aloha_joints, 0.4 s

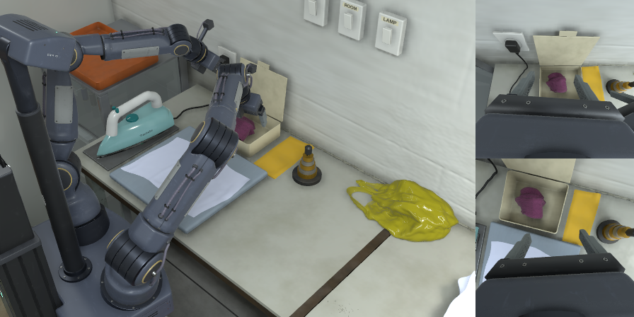R joints -14 45 29 66 -44 64 19, 600 35 922, 37 20 -91, 46 -89 0, 98. L joints -25 21 -10 81 -37 44 31, 622 182 1017, 69 5 -72, 6 -100 -1, 80. Torso joints 346. Base. Camera -329 -1147 2008, 46 62 -64, 79 -62 -3
[-0.428, 0.362, -0.177, 1.417, -0.653, 0.764, 0.537, 0.73, -0.248, 0.792, 0.510, 1.156, -0.763, 1.109, 0.332, 0.90, 0.346, 0.000, 0.000, 0.000]

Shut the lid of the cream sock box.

[-0.434, 0.627, -0.224, 1.159, -0.713, 0.695, 0.673, 0.65, 0.013, 0.593, 0.645, 1.333, -0.635, 1.107, 0.003, 0.98, 0.346, 0.000, 0.000, 0.000]
